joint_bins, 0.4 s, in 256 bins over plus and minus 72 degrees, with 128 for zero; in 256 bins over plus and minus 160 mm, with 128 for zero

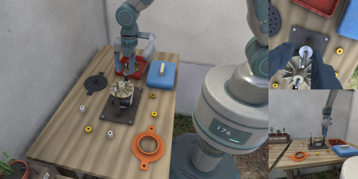R joints 72 26 112 1 43 -91, 189 -468 136, 1 1 -100, -32 95 1, 41. Torso joints 163. Base. Camera 711 -124 620, -61 -38 -69, -52 85 0

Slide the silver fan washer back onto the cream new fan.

128 131 129 127 124 129 116 128 128 128 128
